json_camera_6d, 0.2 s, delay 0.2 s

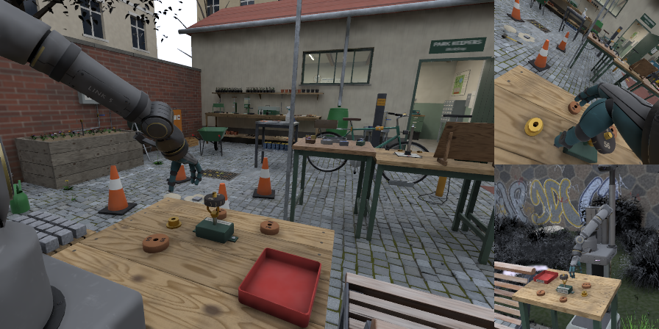R -177 54 665, -19 92 34, 55 -19 81, 70, tips 13 -2 105, 18 80 106, 3 80 105. Base. Camera 361, 2 -97 -25
{"arm": {"position": [-0.177, 0.054, 0.665], "rotation": [-0.810, -0.346, 0.473, 0.554, -0.189, 0.811], "gripper": 0.070, "thumb": [0.013, -0.002, 0.105], "index": [0.018, 0.080, 0.106], "middle": [0.003, 0.080, 0.105]}, "base": [0.000, 0.000, 0.000]}

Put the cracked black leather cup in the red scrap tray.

{"arm": {"position": [-0.106, 0.037, 0.634], "rotation": [-0.057, -0.585, 0.809, 0.997, 0.008, 0.076], "gripper": 0.069, "thumb": [0.013, -0.002, 0.105], "index": [0.018, 0.080, 0.106], "middle": [0.003, 0.081, 0.105]}, "base": [0.000, 0.000, 0.000]}
